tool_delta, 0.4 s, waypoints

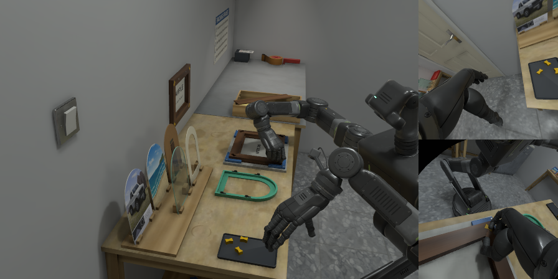R 295 773 1432, 9 98 17, 55 10 -83, 12, tips 17 28 107, 17 66 108, 7 44 73, -10 40 64, -22 40 57. L 211 611 746, 0 100 0, 96 0 27, 96, tips 15 12 123, 21 -106 124, 4 -106 125, -13 -107 122, -28 -104 102. Base. Camera 804, 1 43 90, 100 -3 0

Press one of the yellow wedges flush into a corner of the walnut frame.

R499502510501500500501t500500500i500500500m500500500r500500503l500500501 L499500500 B500500500
